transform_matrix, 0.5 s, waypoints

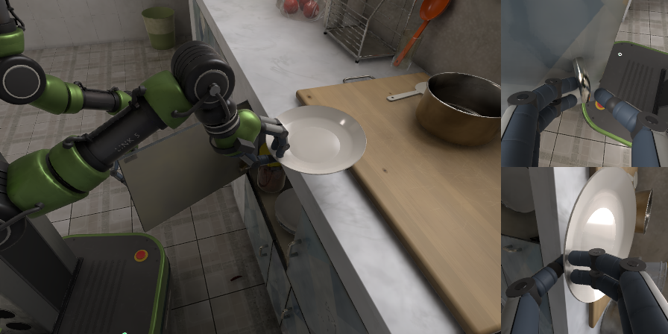R 586 -8 517, 78 29 -56, 52 21 83, 0, tips 0 -23 149, 12 -8 133, -12 -9 132. L 191 201 203, 30 -65 -70, -94 -34 -8, 18, tips 0 20 145, 12 -15 146, -12 -15 146. Camera 488 -463 924, 6 70 -71, 100 -5 3
right matrix: -0.359 0.518 0.777 0.586 0.933 0.210 0.291 -0.008 -0.013 0.829 -0.559 0.517; gripper: 0.000; thumb: 0.000 -0.023 0.149; index: 0.012 -0.008 0.133; middle: -0.012 -0.009 0.132
left matrix: 0.185 -0.937 0.296 0.191 -0.684 -0.339 -0.646 0.201 0.706 -0.083 -0.703 0.203; gripper: 0.018; thumb: 0.000 0.020 0.145; index: 0.012 -0.015 0.146; middle: -0.012 -0.015 0.146

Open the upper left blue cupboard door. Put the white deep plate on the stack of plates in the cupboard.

right matrix: -0.430 0.538 0.725 0.499 0.902 0.280 0.327 0.004 -0.027 0.795 -0.606 0.514; thumb: 0.000 -0.008 0.145; index: 0.012 -0.020 0.121; middle: -0.012 -0.021 0.121
left matrix: 0.041 -0.937 0.347 0.195 -0.736 -0.263 -0.624 0.250 0.676 -0.230 -0.701 0.247; gripper: 0.026; thumb: 0.000 0.022 0.146; index: 0.012 -0.022 0.146; middle: -0.012 -0.021 0.147
